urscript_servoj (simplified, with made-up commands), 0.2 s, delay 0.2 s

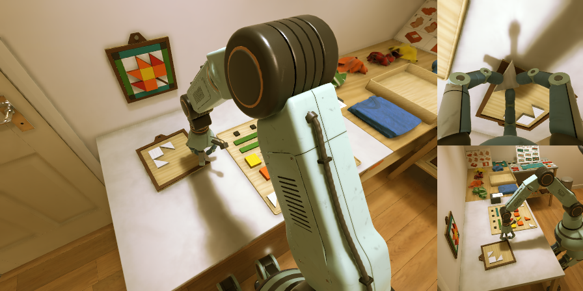R joints -5 28 100 -2 42 -90, 481 36 57, 0 -1 -100, -11 99 -1, 24, tips 0 -21 132, 17 10 133, -17 10 133. Torso joints 221. Base. Camera 45 177 664, 58 -27 -77, -43 -90 0
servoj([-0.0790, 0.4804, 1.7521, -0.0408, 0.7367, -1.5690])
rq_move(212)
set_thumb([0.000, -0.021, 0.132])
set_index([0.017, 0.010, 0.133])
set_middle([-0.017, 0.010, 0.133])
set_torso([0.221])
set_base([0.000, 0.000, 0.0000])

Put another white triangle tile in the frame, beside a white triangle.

servoj([-0.3013, 0.5685, 1.6047, -0.0832, 0.8022, -1.9962])
rq_move(238)
set_thumb([0.000, -0.015, 0.129])
set_index([0.009, 0.005, 0.127])
set_middle([-0.009, 0.005, 0.127])
